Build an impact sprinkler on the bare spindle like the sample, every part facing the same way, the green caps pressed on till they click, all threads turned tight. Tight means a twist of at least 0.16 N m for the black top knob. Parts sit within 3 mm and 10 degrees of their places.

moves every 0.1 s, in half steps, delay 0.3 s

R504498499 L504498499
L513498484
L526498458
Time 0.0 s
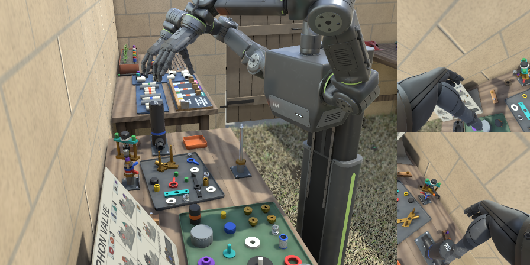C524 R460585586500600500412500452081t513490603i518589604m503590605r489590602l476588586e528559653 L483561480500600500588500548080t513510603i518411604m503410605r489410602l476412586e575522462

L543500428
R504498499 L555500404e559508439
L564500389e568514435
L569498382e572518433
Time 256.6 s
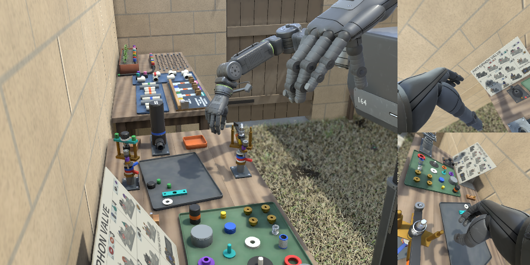C524 R514626535501600502443502418024t512521605i520557606m505557606r492534555l482533550e585561594 L539534357500600500596500529080t513510603i518411604m503410605r489410602l476412586e632515358

R465530455499584504500e424494459
R465530457499584504500e416498447
R465530457499584506500e411502438
R463532457499582506500
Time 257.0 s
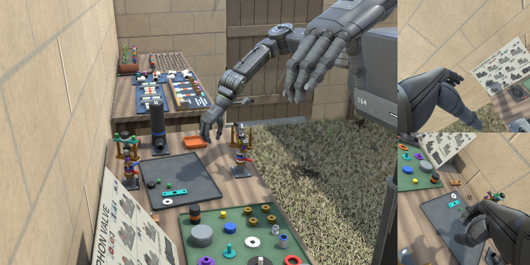C524 R508632529502600502412503452024t512521605i520557606m505557606r492534555l482533550e578560591 L539534357500600500596500529080t513510603i518411604m503410605r489410602l476412586e632515358

R463532457499582504500
R465532457499582504500
R467534458500584502500
R467532458500582502500
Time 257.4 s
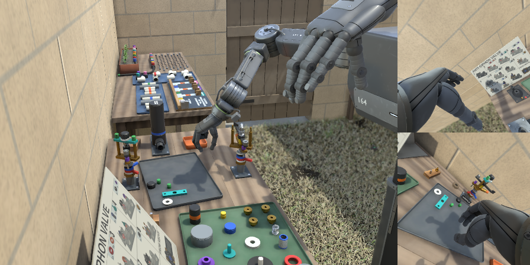C524 R502637522501600501400501496024t512521605i520557606m505557606r492534555l482533550e564560582 L539535357500600500596500529080t513510603i518411604m503410605r489410602l476412586e632515358

R467534458502582502500e426522386
R468534460502582502500e430506376
R468534460502582502500e436494367
R466532462502582502500e445494361
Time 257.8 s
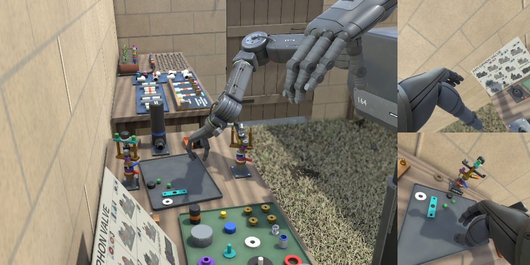C524 R496643515501600500409501541024t512521605i520557606m505557606r492534555l482533550e551564568 L539535356500600500596500529080t513510603i518411604m503410605r489410602l476412586e632515358

R464530461502582502500e456498354
R464528461502580502500e467508350
R466526462502576502500e483520361
R471522467500568502500e494536381
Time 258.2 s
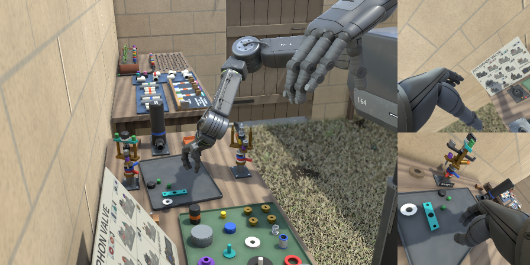C524 R490649509501600500437501578024t512521605i520557606m505557606r492534555l482533550e540565548 L539535356500600500596500529080t513510603i518411604m503410605r489410602l476412586e632515358

R480514476500546502500e502536419
R492508488e503522456
hold
hold
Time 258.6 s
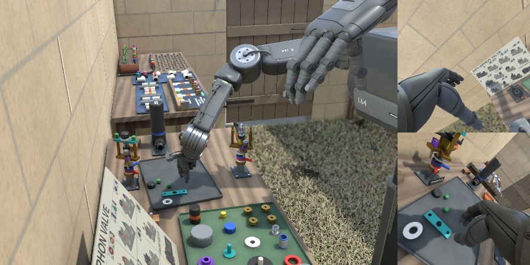C524 R484654503501600500474500597024t512521605i520557606m505557606r492534555l482533550e536567526 L539535356500600500596500529080t513510603i518411604m503410605r489410602l476412586e632515358

hold
hold
R487512502t500497500i500503500m500503500
R473528502498502502500
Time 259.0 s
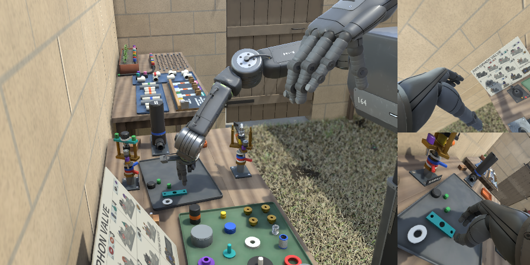C524 R484654502500600500480500598024t512521605i520557606m505557606r492534555l482533550e536569521 L539534356500600500596500529080t513510603i518411604m503410605r489410602l476412586e633515358

R469542503
R473550503
R485548504
R495540503
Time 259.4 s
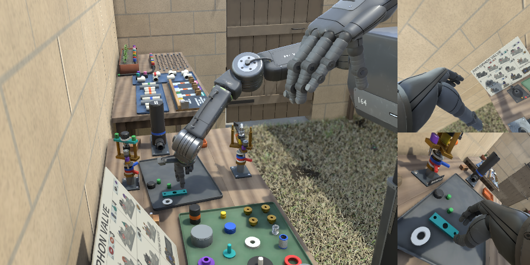C524 R481657502500600500481500598028t512519605i520560606m505560606r492534555l482533550e536572519 L539535356500600500596500529080t513510603i518411604m503410605r489410602l476412586e633515358

R502524502
hold
hold
hold
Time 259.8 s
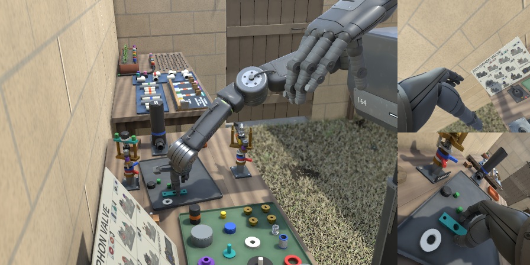C524 R478664502500600499481501598030t512518605i520560606m505560606r492534555l482533550e539581512 L539535356500600500596500529080t513510603i518411604m503410605r489410602l476412586e633515358

hold
Rt500506500i500494500m500495500
hold
Rt500506500i500494500m500494500
Rt500505500i500493500m500494500
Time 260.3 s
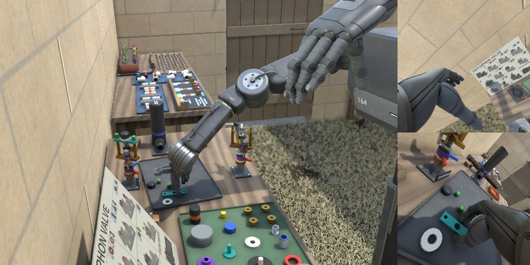C524 R478665502500600500481500598028t512519605i520560606m505560605r492534555l482533550e540582511 L539535356500600500596500529080t513510603i518411604m503410605r489410602l476412586e633515358

Rt501500500i500493500m500499500
Rt501503499i500497499m500498499
Rt501509497i500497498m500497498r500500499
Rt501514496i499495498m499495498r500500497l501500498
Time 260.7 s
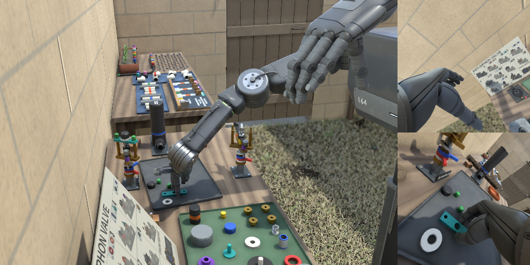C524 R478665502500600500481500598019t512523605i520555606m506555606r492534555l482533550e540582511 L539535356500600500596500529080t513510603i518411604m503410605r489410602l476412586e632515358

R502496502t501514496i499494498m499494498
R502488502i499493498
R502472502500492500500r500500498l501500498
R502454502500480500500r500500498
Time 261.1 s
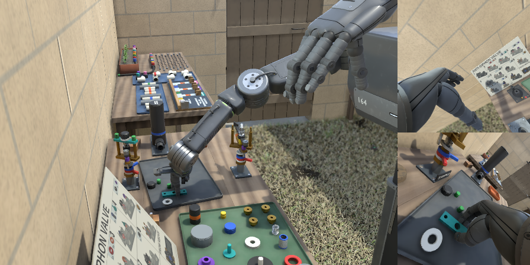C524 R478665502500600500481500598018t513524604i520554606m505555605r492534553l482533549e540582511 L539535356500600500596500529080t513510603i518411604m503410605r489410602l476412586e632515358

R503434505500462500500e474418558
R503416505500444500500r500500498l500500498
R505404505500428500500
R505396505500420498500
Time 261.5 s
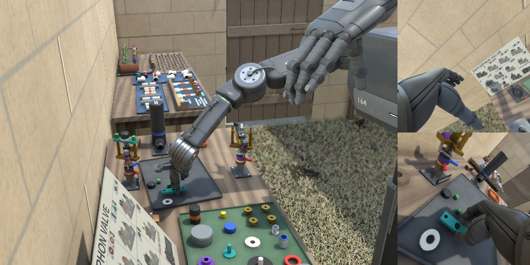C524 R478659502499600500472500596018t512524604i520554606m505554605r492534551l483533546e537575517 L539535356500600500596500529080t513510603i518411604m503410605r489410602l476412586e633515358

R509394506500416498500r500501498l500501498
R513394506498416498500e520426611
R522398514498416498500e531450625
R532404524498414500500e547472642
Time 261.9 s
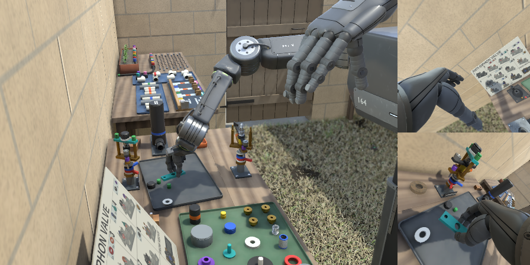C524 R478645502499600500440500580018t512524604i520554606m505554605r492533549l482533545e535561528 L539535356500600500596500529080t513510603i518411604m503410605r489410602l476412586e633515358

R548416537500414500500m500494498r499501499l500501499e562486649
R563432547500414502500e578500651
R574448555500416500500e591508645
R581464561498416500500e601516635
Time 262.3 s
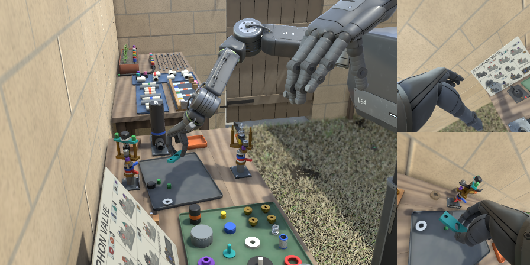C524 R481629505500600500410500543018t512524604i520554606m505554605r492534548l482534543e540551548 L539535356500600500596500529080t513510603i518411604m503410605r489410602l476412586e633515358

R585476563498414500500e609526622
R586484566498414500500e619530612
R588486566500414500500e620536596
R588488566500414500500
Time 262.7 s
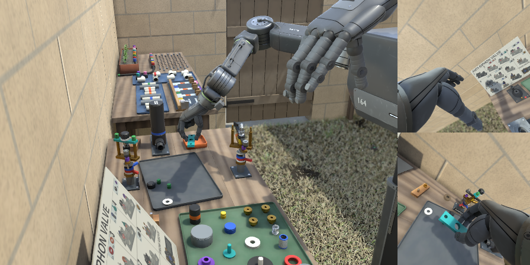C524 R493621513500600500400500497018t512524604i520554606m505554605r491535547l482535542e554551572 L539534357500600500596500529080t513510603i518411604m503410605r489410602l476412586e632515358

R586486566500414500500
R586486566498416498500
R585486563498418498500
R581486561498420498500
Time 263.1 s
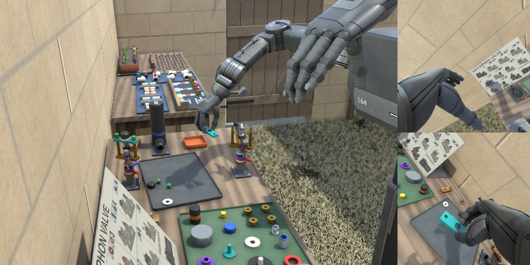C524 R507619524499600501413500450018t512524604i520554606m505554605r491535547l482535542e573556589 L539534357500600500596500529080t513510603i518411604m503410605r489410602l476412586e632515358

R572488553498428500500
R560490543498438498500
R543492532498456498500
R527494519498474498500
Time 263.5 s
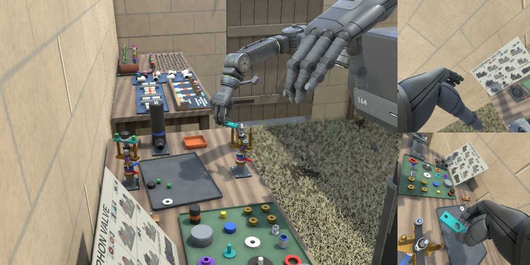C524 R520616534499600501444500417017t512524604i520554606m505554605r491535547l482535542e590562596 L539534357500600500596500529080t513510603i518411604m503410605r489410602l476412586e632515358

hold
hold
hold
hold
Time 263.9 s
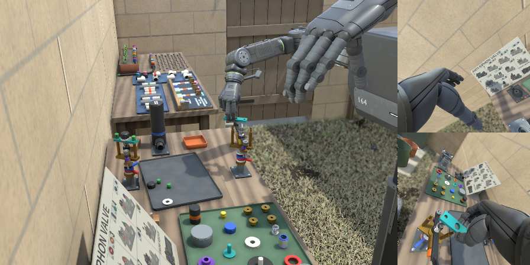C524 R526615539499600500465499406017t512524604i520554606m505554605r491535547l482535542e597564597 L539534357500600500596500529080t513510603i518411604m503410605r489410602l476412586e632515358

R511502498500500498500
R519502493499498496500t500512497r500501500e506506501
R526504492e506510499
R526504490499498496500e510508502
R524506492499498496500e508504501
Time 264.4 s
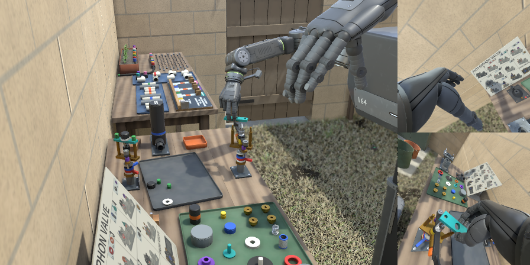C524 R527615539500600500466500406017t512524604i520554606m505554605r491535547l482535542e597564598 L539534357500600500596500529080t513510603i518411604m503410605r489410602l476412586e632515358

R517506495499498496500e502502500
R511508498
R506508499
R502510500
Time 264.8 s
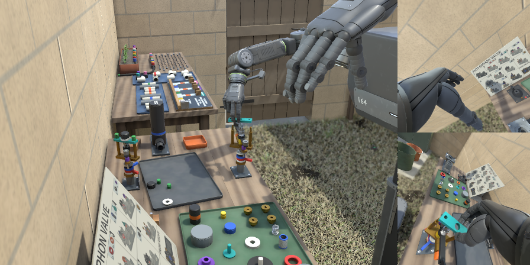C524 R531616537502600499467500406018t512524604i520554605m505554605r491536547l482535542e599565598 L539534357500600500596500529080t513510603i518411604m503410605r489410602l476412586e632515358

R502512500
R502514500
R502516500
R502518500
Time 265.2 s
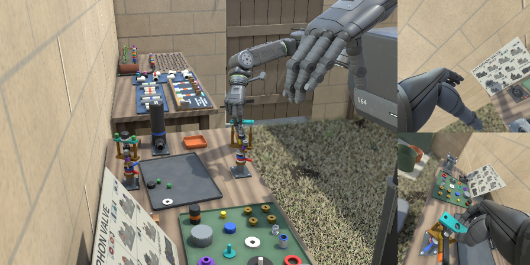C524 R532618537503600499467500405018t512524604i520554605m505554605r491536547l482535542e599565598 L539535357500600500596500529080t513510603i518411604m503410605r489410602l476412586e632515358

R502522498
R502522498
R504522499
R504516501
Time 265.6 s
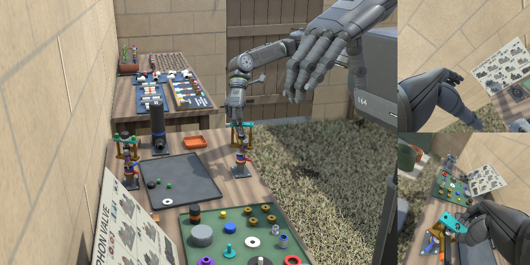C524 R532620537503600498467500405018t512524604i520554605m505554605r491536547l482535542e598565598 L539534357500600500596500529080t513510603i518411604m503410605r489410602l476412586e632515358

Rt503513497
hold
hold
R504502501505502505500
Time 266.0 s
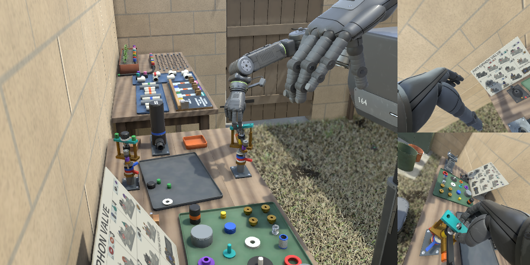C524 R532623537503600498467499405017t511524604i520553605m505554605r491536547l482535542e598565598 L539534356500600500596500529080t513510603i518411604m503410605r489410602l476412586e632515358

R506498499509504508500
R507494497512504512500
R507490497514506513500
R505488497514504513500
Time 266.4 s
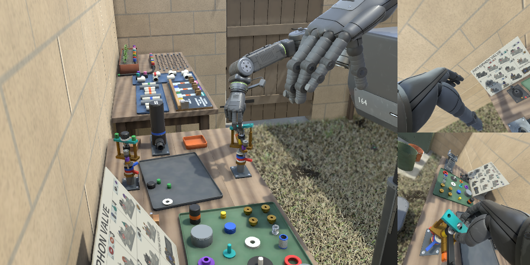C524 R532624537503600499467500406017t512524605i520553605m505554605r491536547l482535542e598565598 L539535356500600500596500529080t513510603i518411604m503410605r489410602l476412586e632515358

R505488497512504512500
hold
hold
R504494499
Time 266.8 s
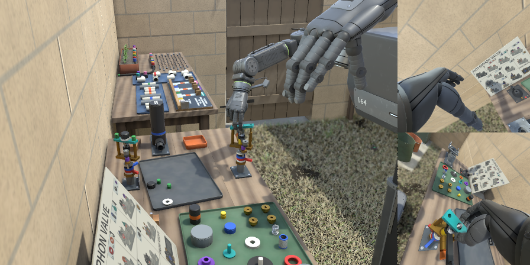C524 R532623537496600506465505407018t512524605i520554605m505554605r491536547l482535542e600565598 L539535357500600500596500529080t513510603i518411604m503410605r489410602l476412586e632515358

hold
hold
R502498500502500500500
R502500500504500501500
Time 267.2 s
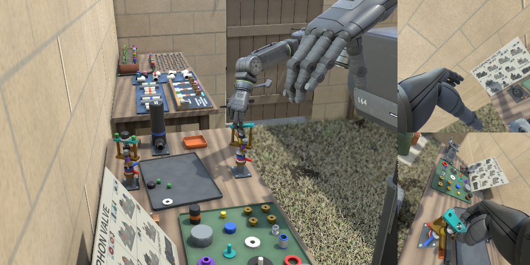C524 R532622537493599509463506407018t513524605i520554605m505554606r491536547l482535542e601565598 L539534357500600500596500529080t513510603i518411604m503410605r489410602l476412586e632515358

hold
R502500500504500501500
hold
hold
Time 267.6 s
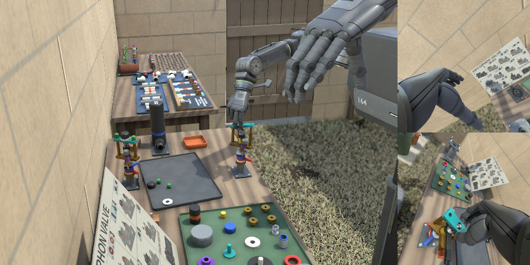C524 R532622537493599510463507407018t513524605i520554605m505554606r491536547l482535542e601565598 L539534357500600500596500529080t513510603i518411604m503410605r489410602l476412586e632515358

R502498500502500500500
hold
hold
hold
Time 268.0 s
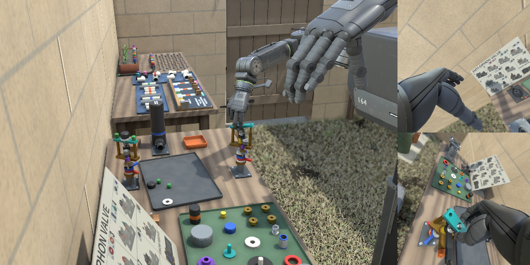C524 R532622537493599512463508407018t513524605i520554605m505554606r491536547l482535542e600565598 L539534357500600500596500529080t513510603i518411604m503410605r489410602l476412586e632515358

Rt500507498i499496499m500497499
Rt499500500i500499500m500499500
Rt500499500i500501500m500501500
Rt500499500i500502500m500502500
Rt500499500i500503500m500503500
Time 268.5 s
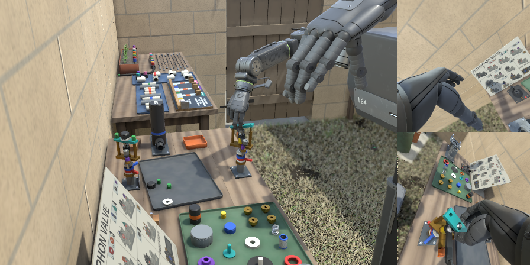C524 R532622537493599512463509407018t513524605i520554605m505554606r491536547l482535542e600565598 L539534357500600500596500529080t513510603i518411604m503410605r489410602l476412586e632515358

Rt500498500i500503500m500503500
Rt500495500i500506500m500506500r500500501l500499503
Rr500498505
Ri500503500r500499504l501498505
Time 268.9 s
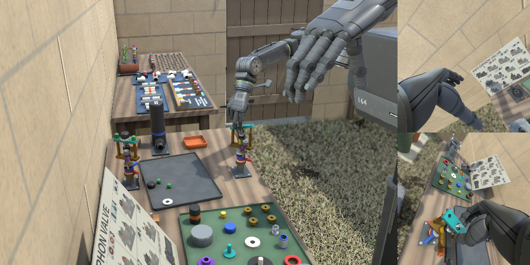C524 R532622537493599512463509407022t512521605i520556606m505556606r491536547l482535542e600565598 L539534357500600500596500529080t513510603i518411604m503410605r489410602l476412586e632515358

Rl500499502
Rr500498503l500500501
Rr500498503l500500501
hold
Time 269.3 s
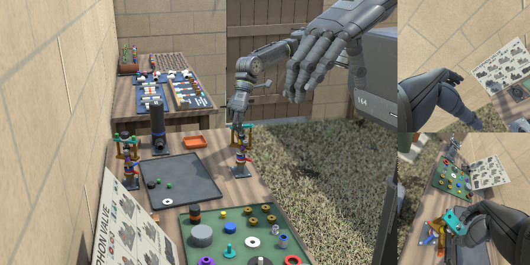C524 R532622537493599512463509407033t512517605i520562606m505562606r491535551l482533546e600565598 L539535357500600500596500529080t513510603i518411604m503410605r489410602l476412586e632515358

hold
R504500501491502492500r500501501l500500501
R504500503480502484500l500500501
R504500503472502477500r500501501l501500501
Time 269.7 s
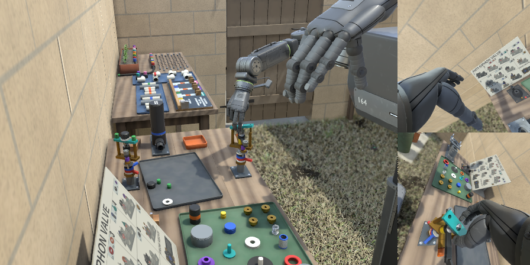C524 R532622537493599512463509407033t512516605i520562606m505562606r491533554l482533548e600565598 L539534357500600500596500529080t513510603i518411604m503410605r489410602l476412586e632515358

R504500503466502472500l501500501
R504502503466502472500
R504502503470502475500l500500501
R504500503479502482500
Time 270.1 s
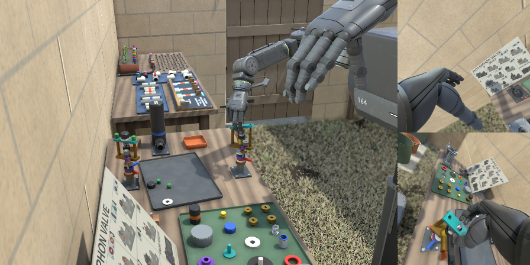C524 R533623537504600500463501407033t512516605i520562606m505562606r491534555l482533549e599565598 L539534357500600500596500529080t513510603i518411604m503410605r489410602l476412586e632515358

hold
hold
hold
hold
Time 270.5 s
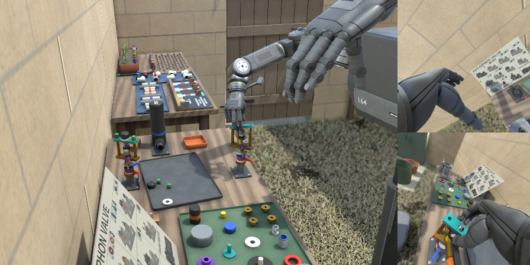C524 R533623537514598486462493408033t512516605i520562606m505562606r491534555l482533550e598565598 L539535357500600500596500529080t513510603i518411604m503410605r489410602l476412586e632515358

Rt500505500i500496500m500496500
Rt500507500i500494500m500494500
Rt500507500i500494500m500494500
Rt500506499i500493499m500494499
Rt500506499i500493499m500494499
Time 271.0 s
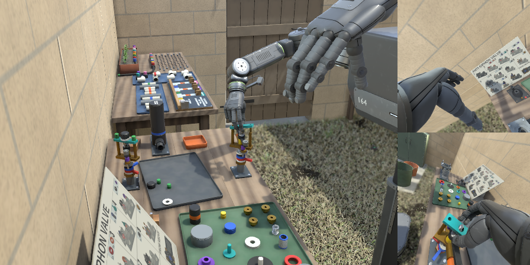C524 R533623537515598485461492408031t512517605i520561606m505562606r491534555l482533550e598565598 L539534357500600500596500529080t513510603i518411604m503410605r489410602l476412586e632515358

Rt500505500i500494500m500494500
Rt500504500i500496500m500495500
Rt500498500i500496500m500501500
Ri500495500
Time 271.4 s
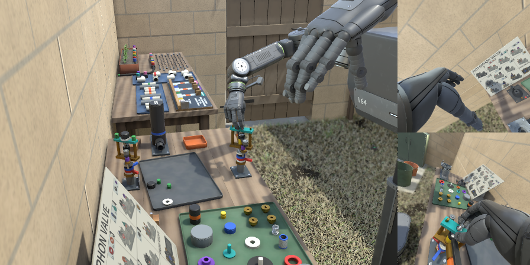C524 R533623537515598485461492408015t512525604i520552605m505554605r491534555l482533550e598565598 L539534357500600500596500529080t513510603i518411604m503410605r489410602l476412586e632515358

Ri500495500
Ri500495500
Rt501507499i499498499m500497499
Rt501510498i498497498m500495498r500500498l500500499
